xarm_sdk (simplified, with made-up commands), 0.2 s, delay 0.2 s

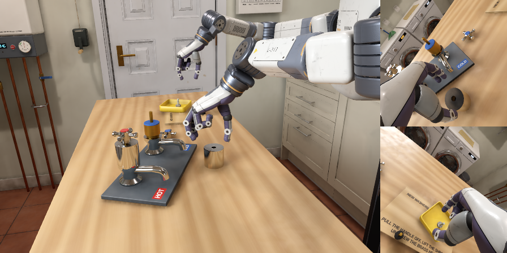R 611 -207 152, 0 0 -100, 96 29 0, 25, tips 15 19 125, 15 74 125, 7 44 74, -10 41 66, -22 39 59. L 485 219 82, 0 0 -100, -99 15 0, 70, tips 15 -4 124, 24 -89 126, 6 -89 126, -10 -41 62, -22 -40 56. Base. Camera 412 912 368, 17 -92 -35, -99 -16 -4
right.set_servo_cartesian([610.7, -207.2, 151.9, 180.0, -0.1, 106.6])
right.set_gripper_position(220)
right.move_thumb(15.2, 19.0, 124.5)
right.move_index(15.0, 74.3, 125.4)
right.move_middle(6.6, 43.5, 73.7)
right.move_ring(-9.7, 40.7, 65.9)
right.move_little(-21.7, 39.3, 59.3)
left.set_servo_cartesian([485.0, 219.0, 82.3, 179.7, 0.2, -98.8])
left.set_gripper_position(618)
left.move_thumb(15.0, -4.3, 124.5)
left.move_index(24.1, -89.0, 125.6)
left.move_middle(6.2, -89.1, 125.8)
left.move_ring(-10.3, -40.8, 61.6)
left.move_little(-21.7, -39.5, 55.9)
base.move(0.0, 0.0, 0.0)

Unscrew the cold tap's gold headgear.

right.set_servo_cartesian([610.8, -206.8, 152.0, 180.0, -0.1, 106.6])
right.set_gripper_position(222)
right.move_thumb(15.3, 19.2, 124.5)
right.move_index(14.9, 74.4, 126.0)
right.move_middle(6.6, 43.6, 73.5)
right.move_ring(-9.7, 40.7, 66.1)
right.move_little(-21.3, 39.2, 58.7)
left.set_servo_cartesian([535.4, 207.9, 129.8, 179.9, 0.0, -137.1])
left.set_gripper_position(617)
left.move_index(24.1, -89.4, 125.6)
left.move_middle(6.1, -89.8, 125.7)
left.move_ring(-10.3, -40.8, 65.4)
left.move_little(-21.7, -39.7, 58.1)
